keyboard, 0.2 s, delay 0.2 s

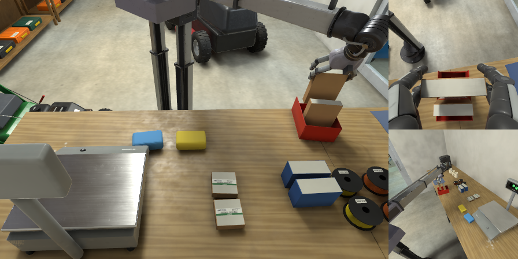R 497 456 756, 8 82 57, 99 -1 -12, 96, tips 19 -57 147, 18 55 149, -18 61 148, -18 -61 148. Camera 670, 1 71 71, 100 -1 0

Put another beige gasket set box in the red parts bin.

> f21 x1
